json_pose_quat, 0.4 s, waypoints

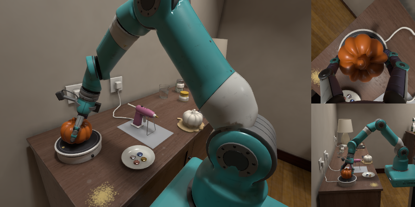R 522 90 89, 23 29 -93, 78 -63 0, 88, tips 0 -53 122, 10 50 123, -10 49 124. Camera 48 284 400, 55 -73 -40, -78 -63 7
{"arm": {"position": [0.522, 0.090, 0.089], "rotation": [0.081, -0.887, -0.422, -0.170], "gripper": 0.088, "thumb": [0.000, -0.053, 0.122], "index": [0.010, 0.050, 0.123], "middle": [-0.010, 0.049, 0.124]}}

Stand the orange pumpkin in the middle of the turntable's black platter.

{"arm": {"position": [0.522, 0.090, 0.082], "rotation": [0.081, -0.887, -0.421, -0.172], "gripper": 0.073, "thumb": [0.000, -0.038, 0.125], "index": [0.010, 0.037, 0.124], "middle": [-0.010, 0.038, 0.125]}}
